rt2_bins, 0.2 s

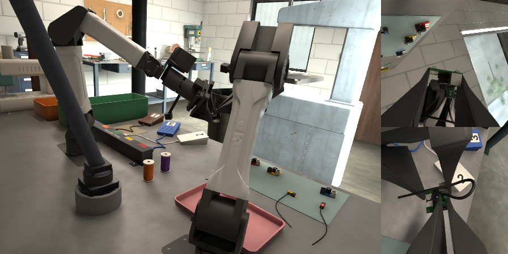R 419 21 171, -5 73 -68, 75 48 46, 8. L 405 45 140, 67 -56 -48, 74 47 48, 37. Camera -216 -507 367, 66 68 -31, 73 -67 8

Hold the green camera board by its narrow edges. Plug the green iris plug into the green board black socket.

0 129 128 128 128 130 132 255 128 128 128 128 128 129 164
